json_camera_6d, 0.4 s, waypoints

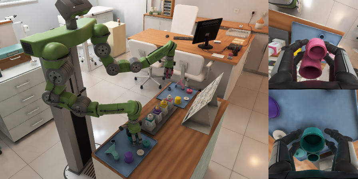R -4 312 1213, 0 84 54, -41 -49 77, 61, tips 18 -38 147, 18 39 147, -18 37 147, -18 -38 147. L 281 -113 1599, 1 84 55, 37 -51 78, 22, tips 19 19 146, 18 -20 146, -18 -20 146, -18 19 145. Base. Camera 952, -1 -84 -55
{"right": {"position": [-0.004, 0.312, 1.213], "rotation": [-0.913, 0.223, -0.342, -0.408, -0.490, 0.770], "gripper": 0.061, "thumb": [0.018, -0.038, 0.147], "index": [0.018, 0.039, 0.147], "middle": [-0.018, 0.037, 0.147], "ring": [-0.018, -0.038, 0.147]}, "left": {"position": [0.281, -0.113, 1.599], "rotation": [-0.928, -0.194, 0.319, 0.373, -0.510, 0.775], "gripper": 0.022, "thumb": [0.019, 0.019, 0.146], "index": [0.018, -0.020, 0.146], "middle": [-0.018, -0.020, 0.146], "ring": [-0.018, 0.019, 0.145]}, "base": [0.000, 0.000, 0.000]}

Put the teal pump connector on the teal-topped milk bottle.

{"right": {"position": [-0.003, 0.320, 1.217], "rotation": [-0.913, 0.226, -0.339, -0.407, -0.488, 0.772], "gripper": 0.061, "thumb": [0.018, -0.039, 0.147], "index": [0.018, 0.038, 0.147], "middle": [-0.018, 0.038, 0.147], "ring": [-0.018, -0.038, 0.147]}, "left": {"position": [0.281, -0.114, 1.599], "rotation": [-0.928, -0.194, 0.319, 0.373, -0.510, 0.775], "gripper": 0.007, "thumb": [0.018, -0.004, 0.136], "index": [0.023, 0.013, 0.129], "middle": [-0.013, 0.013, 0.129], "ring": [-0.013, -0.012, 0.129]}, "base": [0.000, 0.000, 0.000]}
